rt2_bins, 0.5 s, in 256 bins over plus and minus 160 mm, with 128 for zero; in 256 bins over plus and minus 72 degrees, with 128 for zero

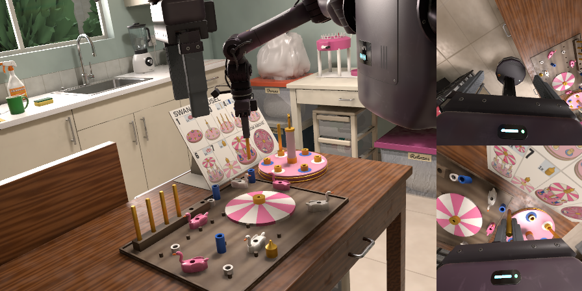R 305 -648 172, 0 0 -100, -18 -98 0, 11. L 444 159 478, 0 0 -100, 21 -98 0, 110. Base. Camera 424 702 586, -1 -95 -31, -99 6 -13

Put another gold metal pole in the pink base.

0 79 76 120 128 128 128 255 128 128 128 128 128 128 0 128 128 128
